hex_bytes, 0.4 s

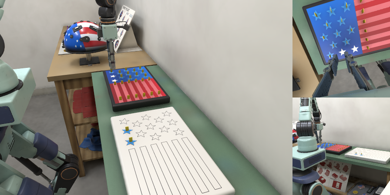R -168 345 929, 0 100 -1, 28 -1 -96, 24. Base. Camera 442, -1 50 87, 100 1 0

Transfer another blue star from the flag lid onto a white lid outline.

8176028D8800800800D27800800800
